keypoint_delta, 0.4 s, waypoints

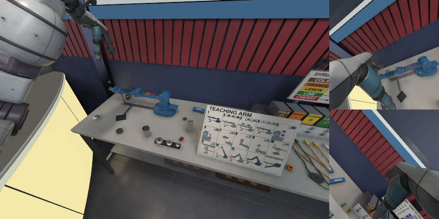R 609 165 379, 27 89 38, 1 -39 92, 119, tips 21 -14 152, 30 130 154, 6 130 154. L -298 130 607, 0 100 0, -5 0 -100, 119, tips 22 14 152, 30 -130 154, 6 -130 154. Base. Head 3 39. Camera 1479, 0 63 78, 100 0 0

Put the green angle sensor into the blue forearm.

R544531459408489438513558436t500500500i500500500m500500500 L500500500
